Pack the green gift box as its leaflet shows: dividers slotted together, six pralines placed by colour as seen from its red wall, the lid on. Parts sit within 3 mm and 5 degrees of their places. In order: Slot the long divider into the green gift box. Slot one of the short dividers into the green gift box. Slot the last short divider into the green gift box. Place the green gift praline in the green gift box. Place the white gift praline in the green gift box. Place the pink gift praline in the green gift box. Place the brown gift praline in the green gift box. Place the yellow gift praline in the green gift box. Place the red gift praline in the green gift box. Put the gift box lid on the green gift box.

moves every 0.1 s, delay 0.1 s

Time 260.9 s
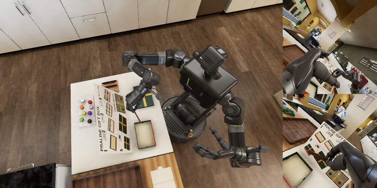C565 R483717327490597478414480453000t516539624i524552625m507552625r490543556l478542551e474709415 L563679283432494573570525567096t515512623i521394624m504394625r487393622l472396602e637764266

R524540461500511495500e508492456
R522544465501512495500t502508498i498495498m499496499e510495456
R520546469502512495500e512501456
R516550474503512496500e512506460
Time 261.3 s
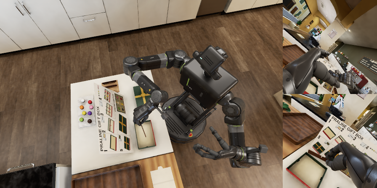C565 R492734312492598480407486467000t516539624i523552625m506552625r490543556l478542551e477705399 L563679283432494573570525567096t515512623i521394624m504394625r487393622l472396602e637764266

R513552480504511496500e512508465
R508547488504510497500e510508473
R504537494503508498500e507509482
R502521499502505499500e503509491
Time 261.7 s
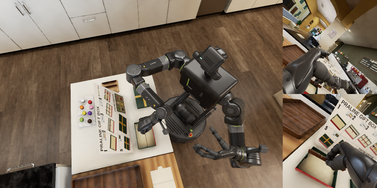C565 R497752305494599486402492480000t516539624i523552625m506552625r490543556l478542551e481707385 L564679283432494573570525567096t515512623i521394624m504394625r487393622l472396602e637764265

R501508501
hold
hold
R500499501
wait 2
R499499502
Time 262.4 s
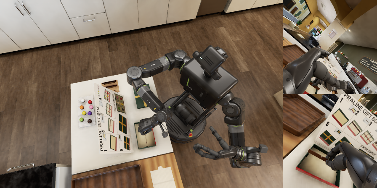C565 R497757305495599488402493483000t516539624i523552625m506552625r490543556l478542551e482710383 L563679283432494573570525567096t515512623i521394624m504394625r487393622l472396602e637764266

Rt500508497m500497498
hold
hold
hold
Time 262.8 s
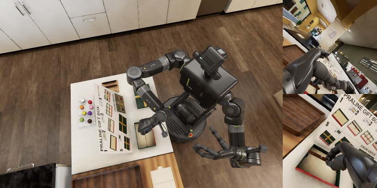C565 R497757305495599488402493483000t515539624i523552625m506552625r490543556l478542551e482710383 L563679283432494573570525567096t515512623i521394624m504394625r487393622l472396602e637764266

R500502502501499501500
R500504503502498501500
R500507503
R500508502
